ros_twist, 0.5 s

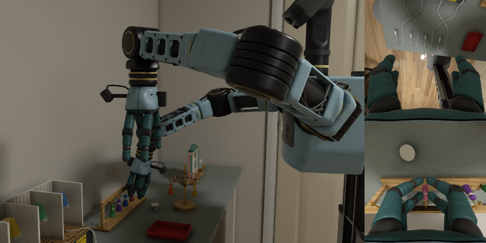R 596 -217 869, 20 -3 -98, 13 99 0, 4, tips 19 -11 130, 19 10 130, -19 12 130, -19 -11 130. L 453 254 1131, 0 0 -100, 0 -100 0, 112, tips 19 66 131, 19 -66 131, -19 -66 131, -19 66 131. Base. Camera 267 1004 1290, 14 -98 -13, -99 -14 1

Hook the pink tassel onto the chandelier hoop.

right_twist: {linear: {x: -0.018, y: 0.003, z: 0.011}, angular: {x: 0.00, y: 0.00, z: 0.00}}
right_gripper: {position: 0.007}
right_thumb: {thumb_x: 0.000, thumb_y: 0.000, thumb_z: 0.000}
right_index: {index_x: 0.000, index_y: -0.001, index_z: -0.001}
right_middle: {middle_x: 0.000, middle_y: -0.002, middle_z: 0.001}
right_ring: {ring_x: 0.000, ring_y: 0.000, ring_z: 0.001}
left_twist: {linear: {x: 0.000, y: 0.000, z: 0.000}, angular: {x: 0.00, y: 0.00, z: 0.00}}
left_gripper: {position: 0.112}
left_thumb: {thumb_x: 0.000, thumb_y: 0.000, thumb_z: 0.000}
left_index: {index_x: 0.000, index_y: 0.000, index_z: 0.000}
left_middle: {middle_x: 0.000, middle_y: 0.000, middle_z: 0.000}
left_ring: {ring_x: 0.000, ring_y: 0.000, ring_z: 0.000}
cmd_vel: {linear: {x: 0.000, y: 0.000}, angular: {z: 0.000}}
